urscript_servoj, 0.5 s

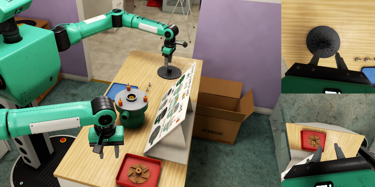R joints 112 33 -109 79 -71 86 -78, 687 -215 180, 1 0 -100, -86 -50 -1, 42. L joints 98 70 -100 76 93 -89 5, 598 602 85, -1 0 -100, -1 -100 0, 50. Torso joints 605. Base. Camera 1014 -631 873, -34 70 -63, 90 45 1
servoj([1.9476, 0.5756, -1.9097, 1.3793, -1.2469, 1.4989, -1.3582]) # right
rq_move(157) # right
servoj([1.7132, 1.2217, -1.7389, 1.3317, 1.6261, -1.5514, 0.0904]) # left
rq_move(138) # left
set_torso([0.605])
set_base([0.000, 0.000, 0.0000])

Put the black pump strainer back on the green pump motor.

servoj([1.6660, 1.2143, -1.7381, 1.2570, 1.6202, -1.5043, 0.0238]) # left
set_base([0.000, 0.000, -0.0001])
